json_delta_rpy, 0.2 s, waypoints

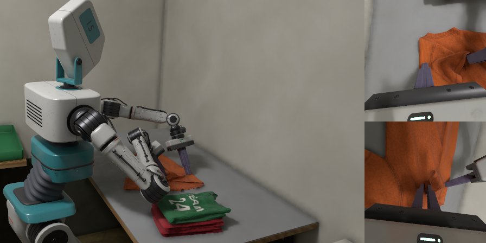R 451 -139 33, 59 2 -80, 80 -13 59, 12. L 593 -151 24, 5 -48 -87, -99 10 -12, 0. Base. Camera -509 -1384 725, 62 74 -27, 78 -63 8

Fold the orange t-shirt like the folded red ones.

{"right": {"position": {"x": -5.6, "y": 0.5, "z": 8.1}, "rotation": {"roll": -0.4, "pitch": 0.9, "yaw": 1.0}, "grip": 0.13}, "left": {"position": {"x": 0.5, "y": 1.3, "z": 12.0}, "rotation": {"roll": 0.0, "pitch": -0.1, "yaw": 0.0}, "grip": 0.12}}
